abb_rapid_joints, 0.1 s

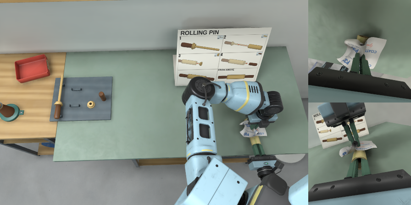R joints 51 14 -95 97 -46 -46 -84, 393 137 40, 71 67 -19, 67 -74 -9, 10. L joints 89 42 -94 97 87 -75 -81, 442 187 61, -13 -13 -98, 69 -72 1, 4. Torso joints 491. Base. Camera -76 362 1097, 29 23 -93, 63 -78 0
T_ROB_R: MoveAbsJ [51.4,13.9,-94.9,97.0,-46.2,-45.8,-83.8], vmax, fine, tool0;
T_ROB_R: g_MoveTo 10.4;
T_ROB_L: MoveAbsJ [88.5,41.6,-94.0,97.3,87.2,-75.3,-81.5], vmax, fine, tool0;
T_ROB_L: g_MoveTo 3.9;
Set_torso [490.8];
Set_base [0.0,0.0,0.0];

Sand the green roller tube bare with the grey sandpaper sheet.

T_ROB_R: MoveAbsJ [51.7,13.5,-95.3,96.4,-46.8,-45.7,-84.5], vmax, fine, tool0;
T_ROB_R: g_MoveTo 22.0;
T_ROB_L: MoveAbsJ [87.9,40.5,-94.2,105.3,84.9,-75.2,-72.3], vmax, fine, tool0;
T_ROB_L: g_MoveTo 6.2;
Set_base [-0.1,0.1,0.0];
